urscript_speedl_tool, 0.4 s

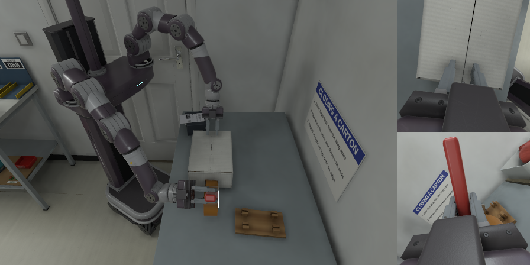R 23 686 458, 94 -22 -24, -6 62 -78, 26. L 39 747 849, -4 90 -43, -100 0 8, 33. Base. Camera 868, -2 66 75, 100 4 0

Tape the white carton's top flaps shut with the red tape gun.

speedl(in_tool([0.022, -0.037, 0.006, 0.02, 0.03, 0.04]), a=5) # right
rq_move(211) # right
speedl(in_tool([0.000, 0.000, 0.000, 0.00, 0.00, 0.00]), a=5) # left
rq_move(165) # left
set_base([0.000, 0.000, 0.000])
